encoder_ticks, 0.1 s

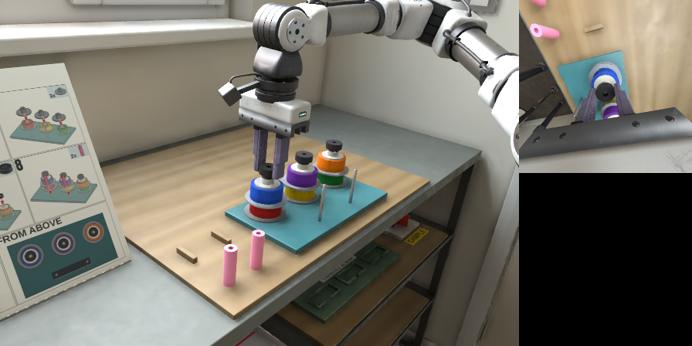R joints 42 107 -84 122 108 -86 -9, 612 148 108, 0 0 -100, 100 -1 0, 31. Torso joints 557. Base. Camera 185 676 404, 59 -70 -41, -74 -67 7
2521,3269,1089,3435,3273,1073,1944,31,557,0,0,2048

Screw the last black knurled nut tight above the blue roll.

2519,3274,1088,3433,3277,1075,2250,22,556,0,0,2048
